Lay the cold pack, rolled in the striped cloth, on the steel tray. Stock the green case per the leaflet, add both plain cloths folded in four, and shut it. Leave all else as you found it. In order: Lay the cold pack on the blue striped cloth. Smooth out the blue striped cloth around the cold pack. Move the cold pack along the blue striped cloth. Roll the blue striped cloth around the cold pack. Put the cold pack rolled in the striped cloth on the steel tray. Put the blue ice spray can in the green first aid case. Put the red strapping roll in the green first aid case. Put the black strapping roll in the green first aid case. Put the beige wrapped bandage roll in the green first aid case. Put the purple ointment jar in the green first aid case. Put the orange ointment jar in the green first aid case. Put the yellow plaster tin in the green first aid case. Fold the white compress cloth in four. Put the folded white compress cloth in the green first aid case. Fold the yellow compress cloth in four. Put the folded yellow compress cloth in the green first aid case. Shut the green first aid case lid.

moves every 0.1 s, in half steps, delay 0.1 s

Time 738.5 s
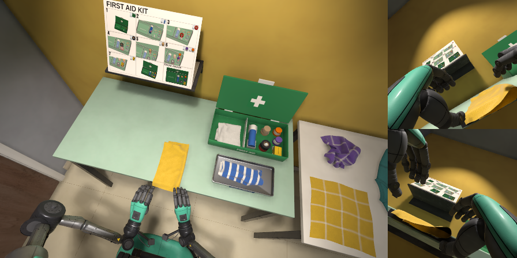C560 R491751300479517596497402517054t515512624i521581625m504581625r487582621l472584610e550712209 L461743298532538587488593464054t515488624i521419626m504419625r487418622l472416609e374701268

R501500508500498500500 L509534501523524493500e508518487
R500500506 L508532510519526494500e510512492
R500500506 L509526520515528493500
R500500506 L514516535509528495500
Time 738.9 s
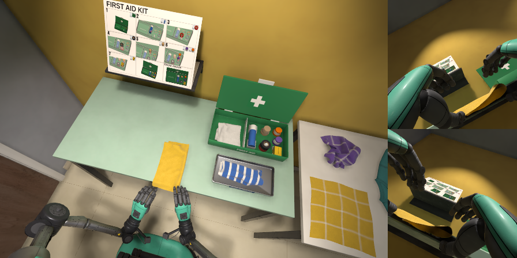C560 R491751301478517596496402517054t515512624i521581625m504581625r487582621l472584610e550712210 L463749299550522584489597481054t515488624i521419626m504419625r487418622l472416609e376704266

R502500508500498500500 L516508548505524496500
R502500506 L514504542501516497500
L509502527500508500500
R500498500 L504498511500504500500
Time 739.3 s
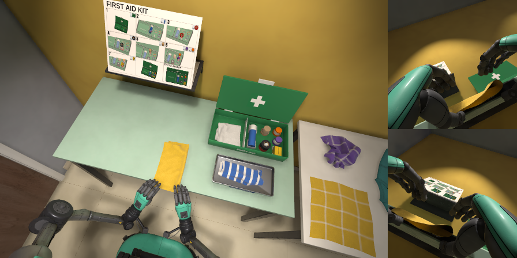C560 R491751303477517596496402517054t515512624i521581625m504581625r487582621l472584610e549712211 L467751307563518575489598486054t515488624i521419626m504419625r487418622l472416609e380703269

hold
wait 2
L500500500
L501502502
L503506501
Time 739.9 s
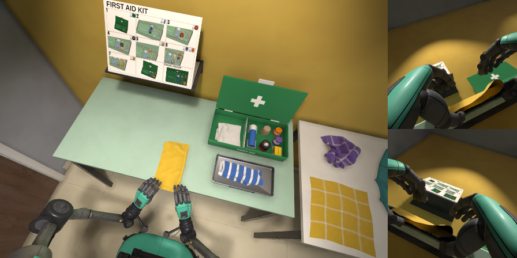C560 R491751303477517596496402517054t515512624i521581625m504581625r487582621l472584610e550711211 L467751308564518575489598486054t515488624i521419626m504419625r487418622l472416609e380703269

L503504503
L501500504
L502498506
L502500506
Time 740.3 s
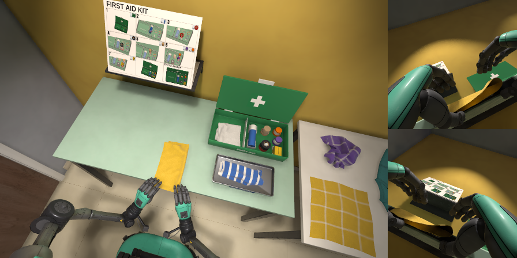C560 R491751303477517596496402517054t515512624i521581625m504581625r487582621l472584610e550711211 L467751309564518575489598486054t515488624i521419626m504419625r487418622l472416609e381703269

L501500504
hold
hold
Rt500506500i500495500m500495500r500495500l500497500
hold
